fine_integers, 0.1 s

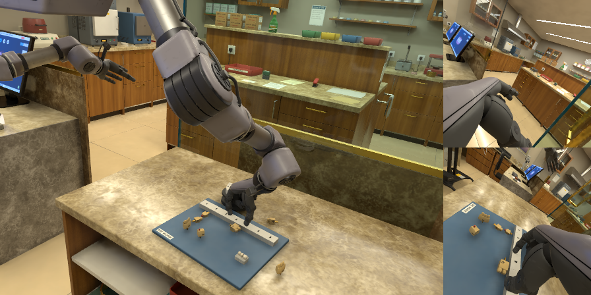R 223 -441 56, 1 0 -100, 33 94 0, 29, tips 15 16 124, 23 76 125, 5 43 75, -11 40 66, -27 38 59. L 422 217 310, 80 -37 -47, -43 -90 -3, 96, tips 15 12 123, 26 -105 124, 5 -106 125, -16 -106 122, -40 -102 103. Base. Camera -473 -778 580, 79 47 -39, 54 -84 9
22289,-44109,5563,5263,30921,20,2889,1508,1589,12426,2313,7620,12529,500,4337,7452,-1130,4013,6639,-2706,3765,5931,42238,21662,31002,24695,-5820,14862,9600,1504,1199,12308,2592,-10542,12444,500,-10618,12530,-1612,-10640,12166,-3973,-10203,10318,0,0,0

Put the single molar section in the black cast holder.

21865,-43760,3816,5164,31023,-11,2875,1521,1659,12426,2329,7588,12527,500,4380,7462,-1133,4026,6662,-2705,3762,5908,42253,21690,30993,24694,-5824,14862,9600,1500,1195,12310,2592,-10540,12445,500,-10616,12531,-1612,-10641,12165,-3972,-10202,10318,-6,-8,0
